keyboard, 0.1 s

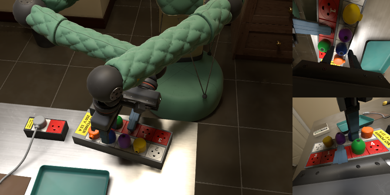R -60 783 564, -32 33 -89, -94 1 34, 0. L -122 764 531, -7 100 2, -33 0 -94, 44. Camera 836, -2 76 65, 100 2 0

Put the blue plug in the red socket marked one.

L> f3
